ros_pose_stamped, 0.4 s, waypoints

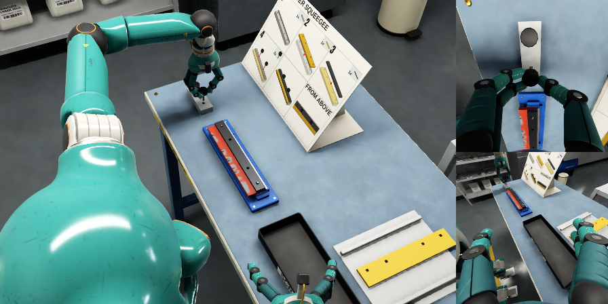R 335 -46 242, 24 86 -45, 96 -26 2, 126, tips 0 -75 146, 12 74 147, -12 74 147. L 300 635 77, -2 0 -100, 99 14 -2, 17, tips 0 17 144, 12 -19 146, -12 -15 146. Base. Camera 114 -440 1120, 15 62 -77, 97 -23 1
right_pose: {position: {x: 0.3350, y: -0.0461, z: 0.2423}, orientation: {x: -0.674, y: -0.521, z: -0.420, w: 0.312}}
right_gripper: {position: 0.1261}
right_thumb: {thumb_x: 0.0000, thumb_y: -0.0749, thumb_z: 0.1456}
right_index: {index_x: 0.0115, index_y: 0.0736, index_z: 0.1467}
right_middle: {middle_x: -0.0115, middle_y: 0.0736, middle_z: 0.1467}
left_pose: {position: {x: 0.3001, y: 0.6352, z: 0.0769}, orientation: {x: -0.657, y: -0.754, z: 0.004, w: 0.007}}
left_gripper: {position: 0.0167}
left_thumb: {thumb_x: 0.0000, thumb_y: 0.0168, thumb_z: 0.1444}
left_index: {index_x: 0.0115, index_y: -0.0194, index_z: 0.1459}
left_middle: {middle_x: -0.0115, middle_y: -0.0146, middle_z: 0.1463}
base: {forward: 0.0000, left: 0.0000, turn_left: 0.000}

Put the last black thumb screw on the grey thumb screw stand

right_pose: {position: {x: 0.3348, y: -0.0461, z: 0.2425}, orientation: {x: -0.674, y: -0.521, z: -0.420, w: 0.312}}
left_pose: {position: {x: 0.3001, y: 0.6351, z: 0.0665}, orientation: {x: -0.657, y: -0.754, z: -0.002, w: 0.005}}
left_gripper: {position: 0.0027}
left_thumb: {thumb_x: 0.0000, thumb_y: 0.0000, thumb_z: 0.1367}
left_index: {index_x: 0.0115, index_y: -0.0043, index_z: 0.1408}
left_middle: {middle_x: -0.0115, middle_y: -0.0037, middle_z: 0.1418}
